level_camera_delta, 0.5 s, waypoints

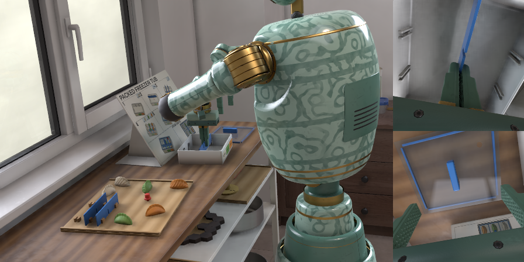R 65 616 2195, 0 100 0, -38 0 -92, 110. L -28 690 1986, 0 100 0, -97 0 25, 2. Base. Camera 740, -3 31 95, 100 9 0

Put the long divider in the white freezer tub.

R500500500 L500514500500500500498
